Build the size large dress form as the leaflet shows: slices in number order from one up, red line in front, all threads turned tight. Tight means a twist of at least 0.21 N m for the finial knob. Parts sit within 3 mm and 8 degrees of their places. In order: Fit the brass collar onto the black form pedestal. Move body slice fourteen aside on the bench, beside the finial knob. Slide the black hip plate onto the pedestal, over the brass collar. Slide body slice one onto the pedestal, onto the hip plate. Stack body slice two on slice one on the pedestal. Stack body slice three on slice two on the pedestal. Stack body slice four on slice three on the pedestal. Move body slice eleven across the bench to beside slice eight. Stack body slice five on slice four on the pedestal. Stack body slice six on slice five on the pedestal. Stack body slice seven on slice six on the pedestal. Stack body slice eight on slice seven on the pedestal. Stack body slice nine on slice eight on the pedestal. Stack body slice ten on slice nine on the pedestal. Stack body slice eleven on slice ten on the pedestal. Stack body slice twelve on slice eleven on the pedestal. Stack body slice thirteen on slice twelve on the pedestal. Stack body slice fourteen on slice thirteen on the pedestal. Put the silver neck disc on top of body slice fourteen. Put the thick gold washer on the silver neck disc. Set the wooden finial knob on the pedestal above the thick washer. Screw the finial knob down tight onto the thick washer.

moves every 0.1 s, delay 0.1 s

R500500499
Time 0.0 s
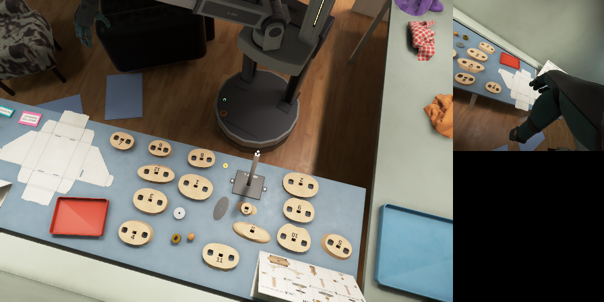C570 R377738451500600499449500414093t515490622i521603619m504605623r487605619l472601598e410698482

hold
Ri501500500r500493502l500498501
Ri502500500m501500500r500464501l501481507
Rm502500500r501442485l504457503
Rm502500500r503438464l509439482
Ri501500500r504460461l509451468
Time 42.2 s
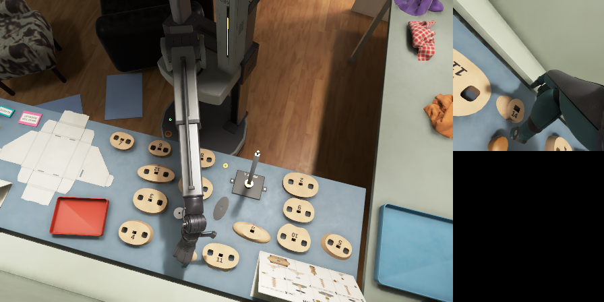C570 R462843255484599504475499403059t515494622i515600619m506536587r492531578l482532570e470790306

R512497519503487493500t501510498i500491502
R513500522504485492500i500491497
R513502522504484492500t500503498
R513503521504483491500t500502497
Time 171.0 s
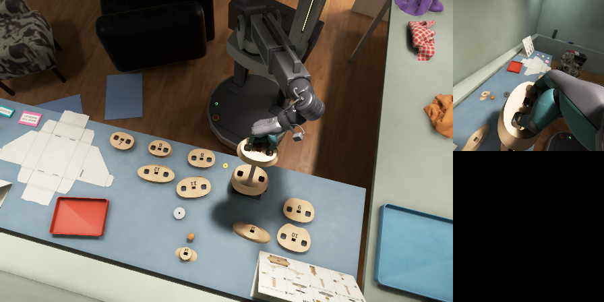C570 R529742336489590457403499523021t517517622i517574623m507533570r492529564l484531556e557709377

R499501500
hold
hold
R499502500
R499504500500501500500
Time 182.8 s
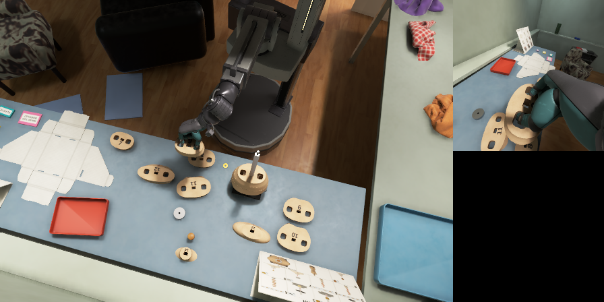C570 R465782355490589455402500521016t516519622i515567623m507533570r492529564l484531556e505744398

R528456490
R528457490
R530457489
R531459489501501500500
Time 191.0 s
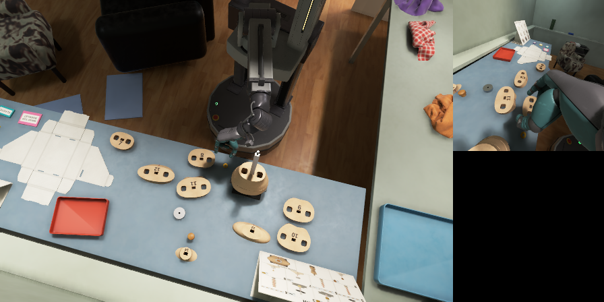C570 R497799353488589456404500527028t515516622i515580623m506536586r491531578l481532570e531758396

R446514500
R446514501
R446514503499501501500
R446515506
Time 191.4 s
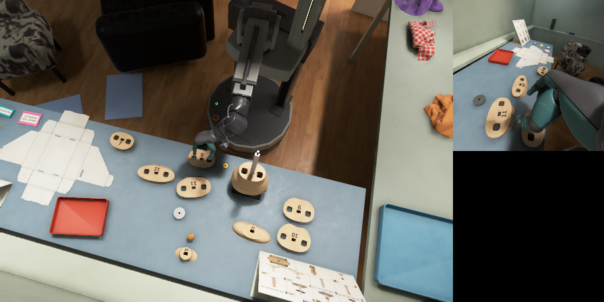C570 R473804353487589456404500528028t515516622i515580623m506536586r491531578l481532570e512762395

R447515508
R447515510500501500500
R448516512499502500500
R447516514
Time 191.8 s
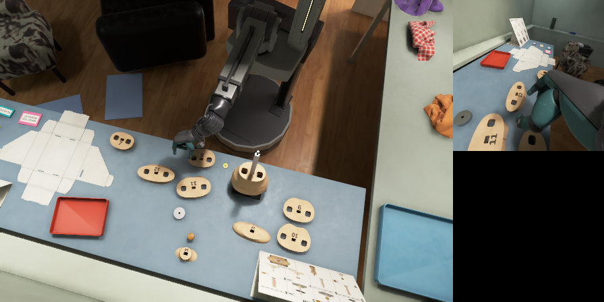C570 R451811356487588455404500528028t515516622i515580623m506536586r491531578l481532570e494767397

R449516516
R449516517
R450516519500501501500
R451518521
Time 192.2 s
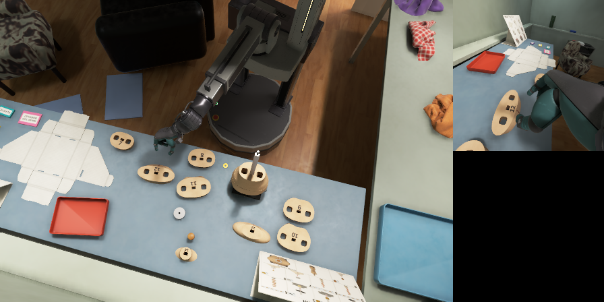C570 R429817363486588454404500530028t515516622i515580623m506536586r491531578l481532570e477773402

R452518522499501501500
R453518523
R453519524
R453519525500502500500
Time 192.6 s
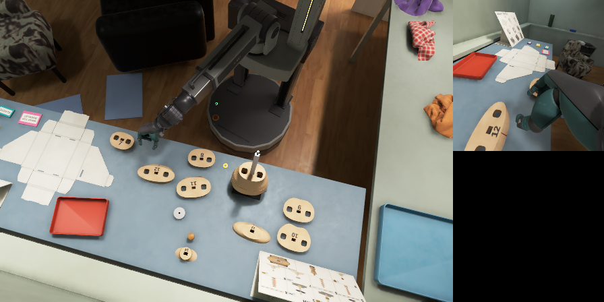C570 R409824372485587453405500530028t515516622i515580623m506536586r491531578l481532570e460779409

R455520526
R456521526
R457523526
R460524526499501501500
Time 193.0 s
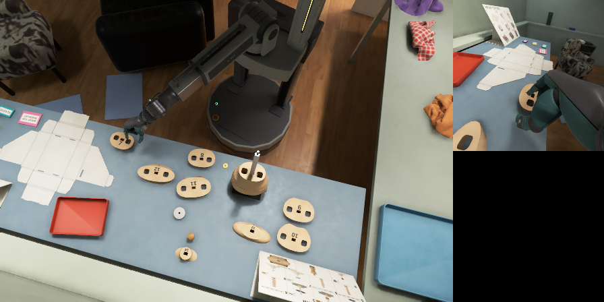C570 R390833383485587453405501532028t515516622i515580623m506536586r491531578l481532570e443786417

R464526523
R470526519
R480522511
R489517504
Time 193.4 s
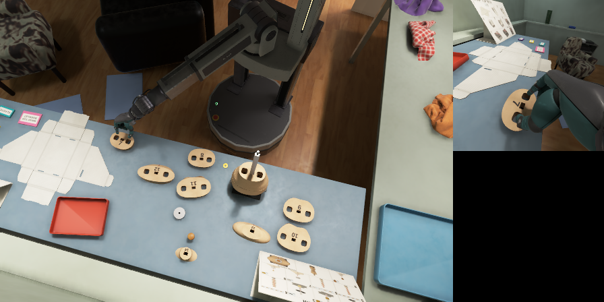C570 R374843393484586452405500532028t515516622i515580623m506536586r491531578l481532570e430796425

R495510501
hold
R500501499
hold
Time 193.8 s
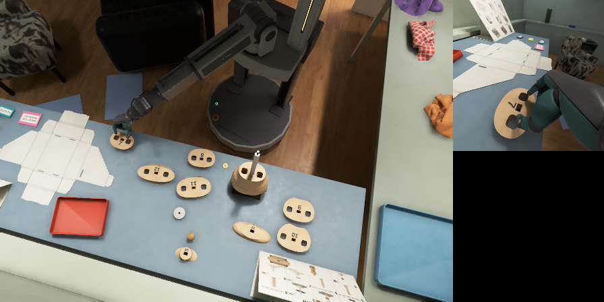C570 R371848394484587453405500532028t515516622i515580623m506536586r491531578l481532570e427800426

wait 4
R501500499
hold
hold
hold
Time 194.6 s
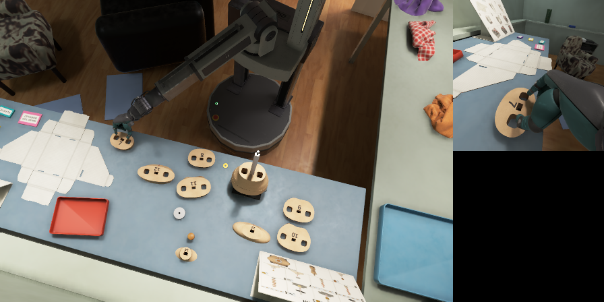C570 R372848394484587453405500532028t515516622i515580623m506536586r491531578l481532570e427800425

R499506499
R498512498
R497515496500499500500
R497516495
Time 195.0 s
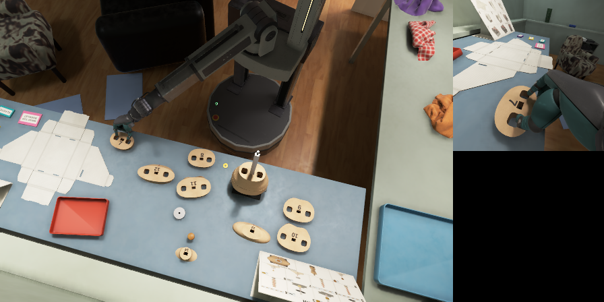C570 R371851393484586452405500532028t515516622i515580623m506536586r491531578l481532570e427802425

R497515495
R498511495
R498509495t500504500i500496500
R498508495t500507500i500493500
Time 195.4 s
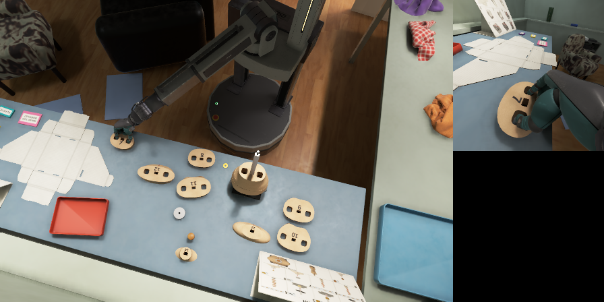C570 R370857391484587452405500532027t516516622i515579623m506536586r491531578l481532570e425807423

Rt499509500i500490500
Rt499496500i500492500
R500502499
Rt500511497i501486498m500499499r500500498l501500499
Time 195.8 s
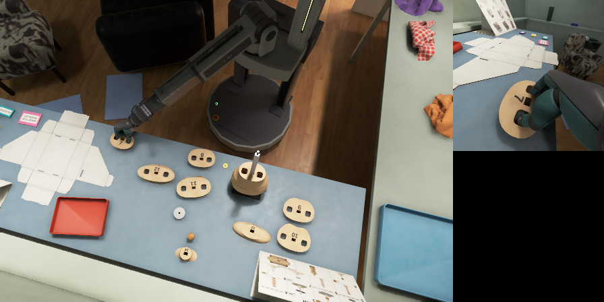C570 R370858390484587452405500532021t516518623i515572623m506537586r491531578l481532570e425809422

Rt502527493i503478495m500498496r501499496l502499496
Rt503536487i505470490
Rm500498496r500499496l502499496
Ri502469490m500498496r500499496l502499496
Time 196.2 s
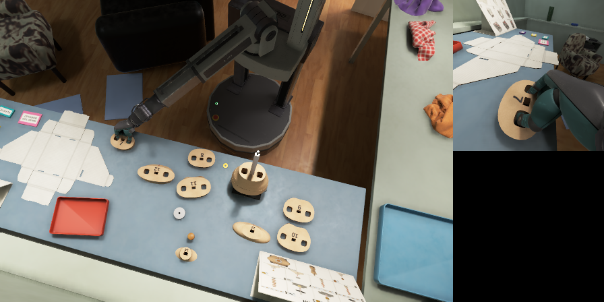C570 R370858390484587452405500532017t517520622i523568623m506535583r492531575l483531567e425809422

R499500500t501532489i494469489m501498496r500499496
R499495500t503532489m501499496r500499496l501499496
R500486500t506532489m500499496r500499496l501500497
R502475499500499500500t506533488i504469490m500499496r500499496l500500497
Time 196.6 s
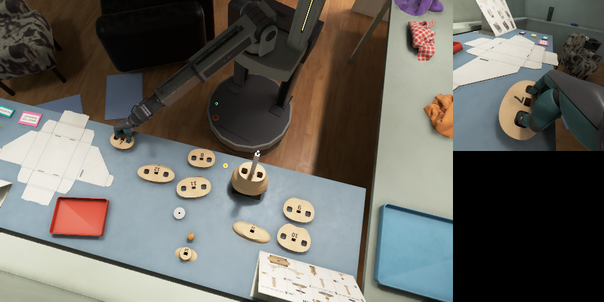C570 R370857390484587453405500532016t515520622i517569623m507533579r492529571l484530562e425808422

R507467498500497500500m500499496r500499496l500500498
R523468497500492500500m500499496r500499496l500500498
R539473493500488500500
R547477490500486500500m500500497r500500496l500501499
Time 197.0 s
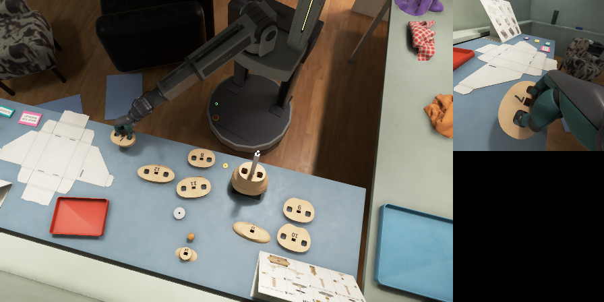C570 R377844389488587452403500524015t517520622i515569623m507532574r492528568l483530559e429797424

R549478488500484500500
R548479488500482499500
R548479486500481499500m500501498r500500497l501500500
R546479485499481500500
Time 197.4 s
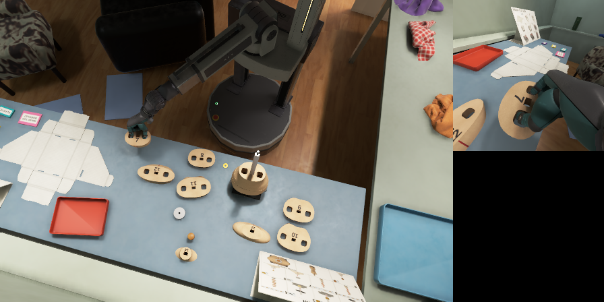C570 R398834385500587451400500500016t517520622i515569623m507532572r492528565l483531557e444789427

R545479484499481499500
R543478484500480499500
R541477484500480499500
R540477484500480499500
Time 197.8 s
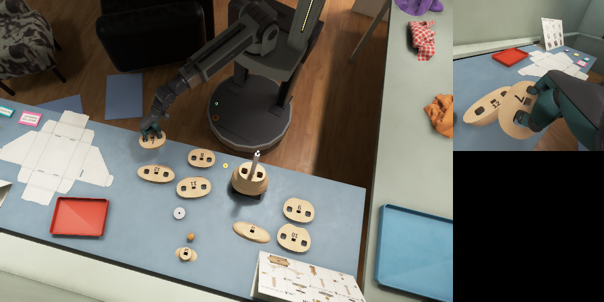C570 R418825378513587452404500473016t517520622i515569623m507533570r492528564l483531556e455781429

R539477484500480499500
R538477484499480499500
R538476484499480499500
R537475485500480499500
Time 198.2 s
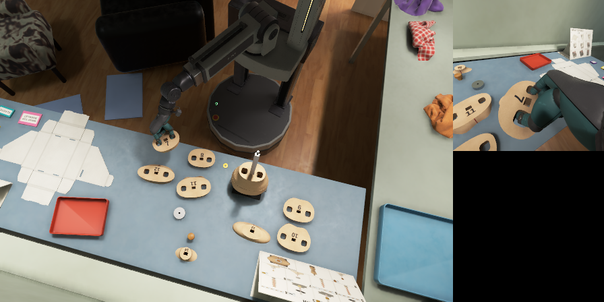C570 R436815372526587458416500447016t517520622i515569623m507533570r492528564l483531556e462772428

R538475485500480499500
R538476485500480499500
R538475485500481499500t503533488
R539474486499480499500
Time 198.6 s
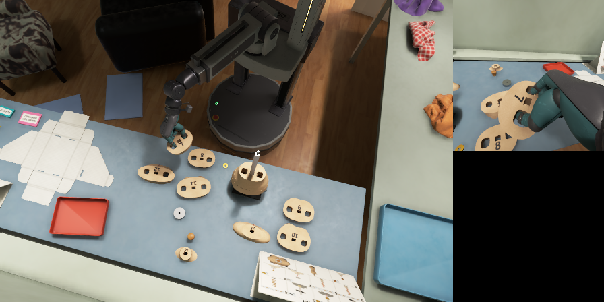C570 R453804367537587468434500425016t517520622i515569623m507533570r492528564l483531556e466764425

R540474487499480499500
R542475488500480499500
R544475489500480499500
R546475491500481499500
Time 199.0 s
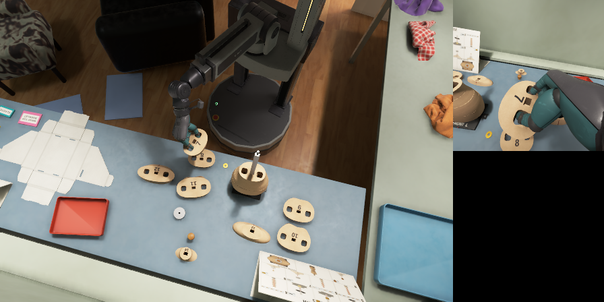C570 R471793362544587479458500409016t516520622i515569623m507533570r492528564l483531556e472755419

R547476493500481499500
R549478495500482498500
R551479497500482498500
R552481499500483499500
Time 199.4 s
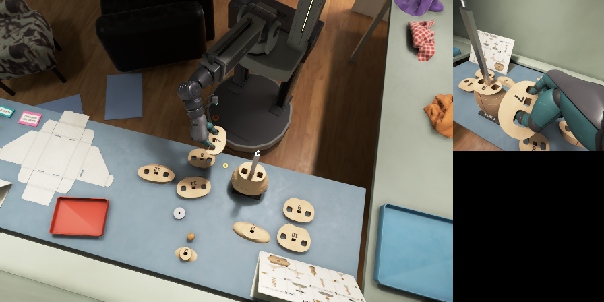C570 R493783360549587492484500401016t516520622i515569623m507533570r492528564l483531556e481747414

R550483501500485499500
R547485501501487499500
R540487499501490499500
R529490498500493499500
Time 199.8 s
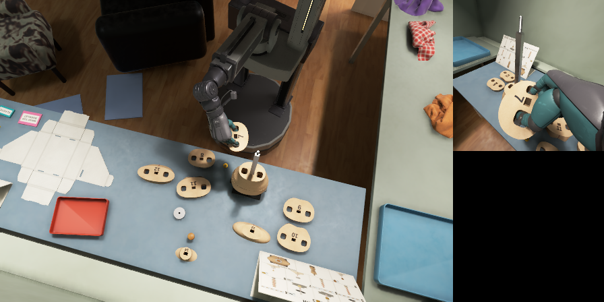C570 R514776361549587503505501400016t516520622i515569623m507533570r492528564l483531556e493741410

R517493498500496499500
R508496498500498499500
R502499499500499499500
hold
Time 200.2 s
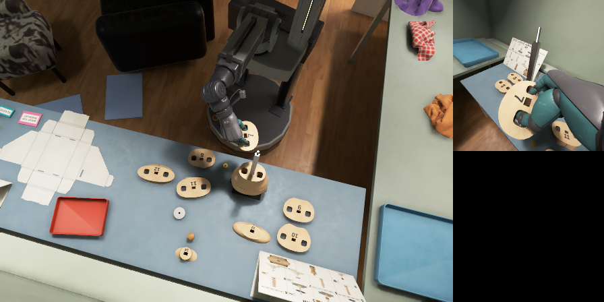C570 R521773361549587505510500401016t516520622i515569623m507533570r492528564l483531556e499738408

hold
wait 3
R498499500
hold
hold
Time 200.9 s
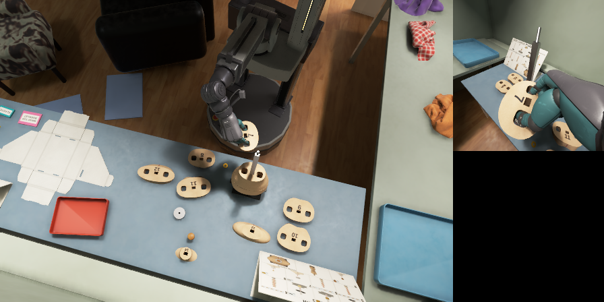C570 R521773361549587505510500401016t516520622i515569623m507533570r492528564l483531556e498738408

hold
B502498500
B506494500
B513488500
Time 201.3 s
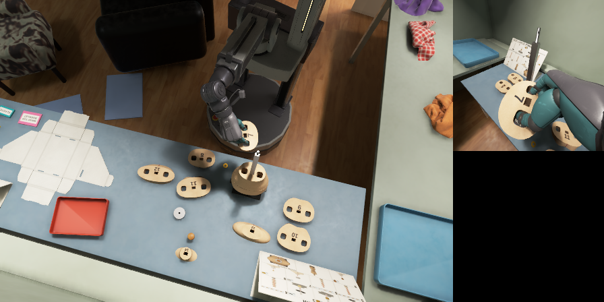C570 R520773361549587505510500401016t516520622i515569623m507533570r492528564l483531556e498738408

Rt502533488 B521481500
B528475500
B535470500
B539466500
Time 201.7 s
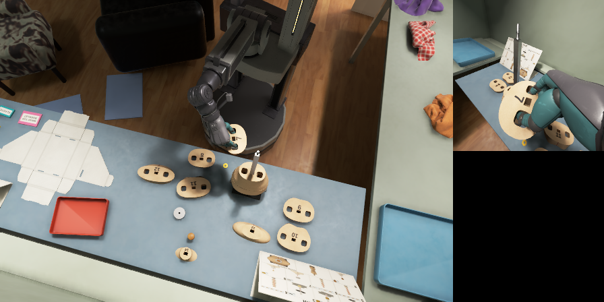C570 R507773357549587505510500401016t515520622i515569623m507533570r492528564l483531556e487738405

B544461500
B548457500
B551455500
B552454500
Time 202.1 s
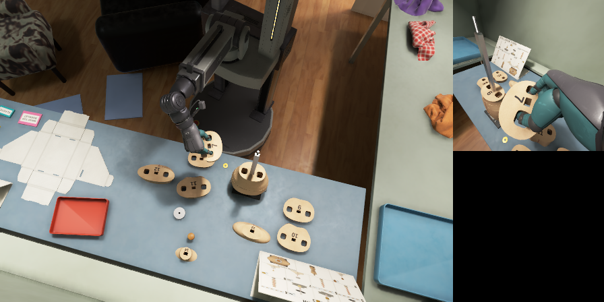C570 R483773349549587505510500401016t515520622i515569623m507533570r492528564l483531556e464738397

B553453500
B551455500
B548457501
R500500500 B546459501
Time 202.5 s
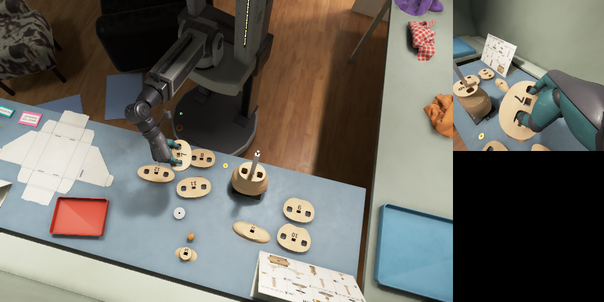C570 R454773339550587505510500401016t515520622i515569623m507533570r492528564l483531556e436738388

B543463500
B538467500
B531473500
B525478500
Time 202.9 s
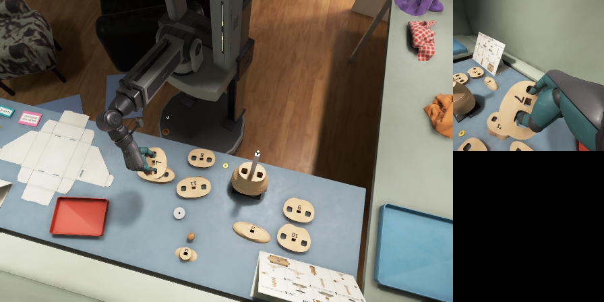C570 R432773332550587506511500401016t515520622i515569623m507533570r492528564l483531556e413738380

B517484500
B510490500
hold
hold
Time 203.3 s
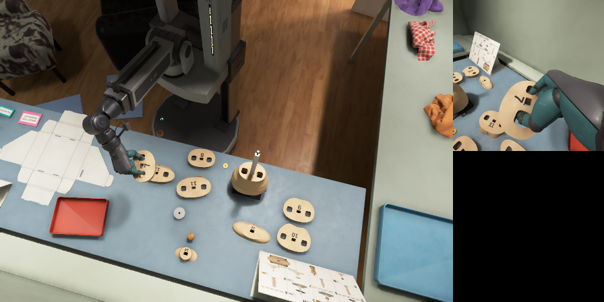C570 R424773330550587506511500401016t515520622i515569623m507533570r492528564l483531556e402738377

hold
hold
Rt505532488
hold
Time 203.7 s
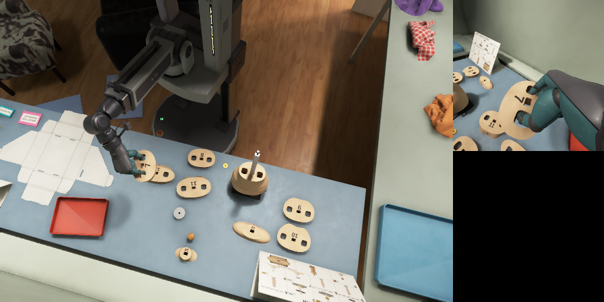C570 R424773330549587505511500401016t515520622i515569623m507533570r492528564l483531556e402738377

hold
R507498499500498500500
R517495497500496500500
R530493494500492500500
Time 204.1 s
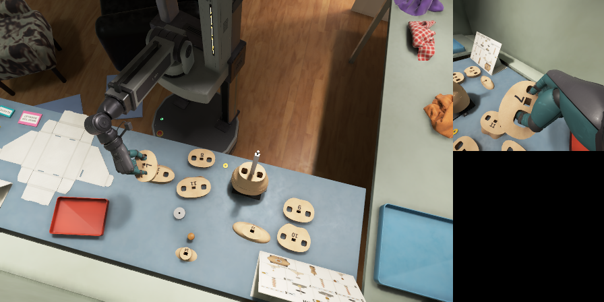C570 R427773330549587506513500401016t516520622i515569623m507533570r492528564l483531556e403738376

R541492493500488500500
R548491492500485499500
R551489491500483499500
R551487491500482499500
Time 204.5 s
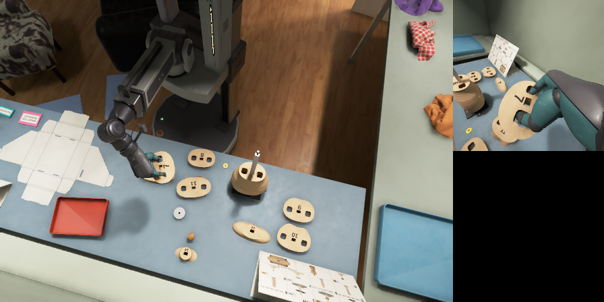C570 R446769327547587516531501405016t516520622i515569623m507533570r492528564l483531556e413735370

R549486493500481499500
R547485493500480499500
R545484493500481499500
R544483493500481499500
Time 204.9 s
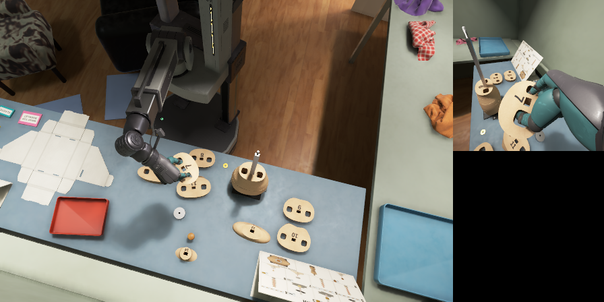C570 R467763325540587528556501417016t516520622i515569623m507533570r492528564l483531556e428730357

R545483493500481499500
R546485492500481499500
R547486491500481499500t503532489
R549487490500481499500
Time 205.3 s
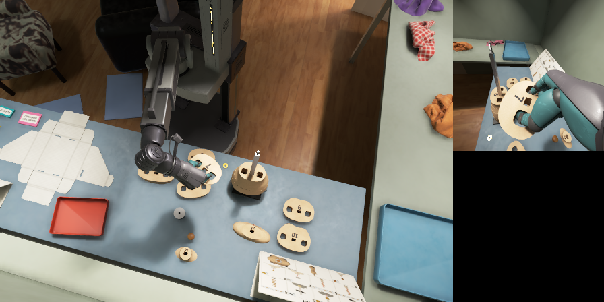C570 R487757322531587539577501436016t516520622i515569623m507533570r492528564l483531556e443724344

R550488490500481499500
R551490490500482499500
R552489489500482499500
R549487491500485499500
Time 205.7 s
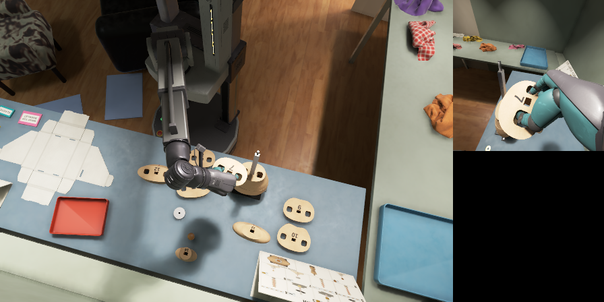C570 R509752318519587546592501460016t516520622i515569623m507533570r492528564l483531556e463719329

R541485494500488499500
R528484498500492499500
R515484501500495499500
R505489501
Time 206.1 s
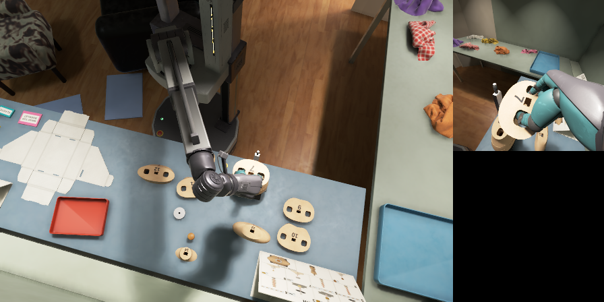C570 R524746317512587549597500476016t516520622i515569623m507533570r492528564l483531556e482713319

R500495500
hold
hold
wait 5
R498491500
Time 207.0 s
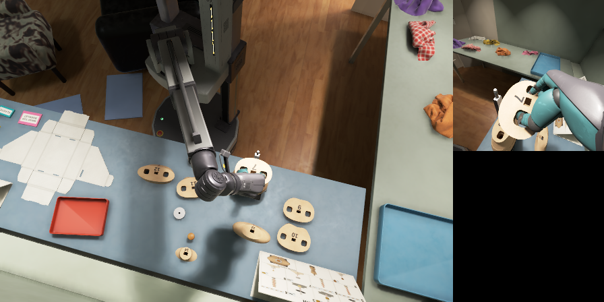C570 R525744317512587549597500477016t516520622i515569623m507533570r492528564l483531556e483711319

R498482501
R499475506
R502474514499500499500
R504482524
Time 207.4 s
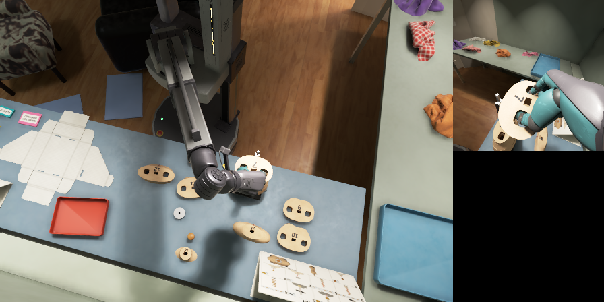C570 R525738318512587549597500477016t516520622i515569623m507533570r492528564l483531556e483705319

R506493531499500499500
R506500532
R506502528
R503504519
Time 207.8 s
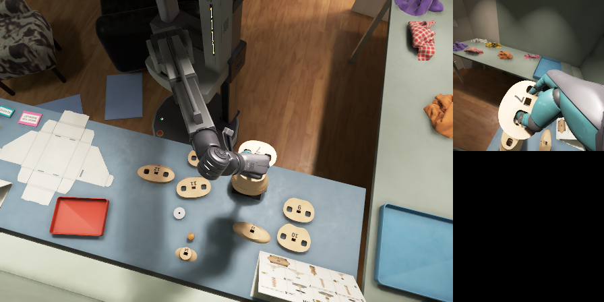C570 R528734330513587547597498477016t516520622i515569623m507533570r492528564l483531556e485702331

R501507509
R499510503
R498512500
R498515499
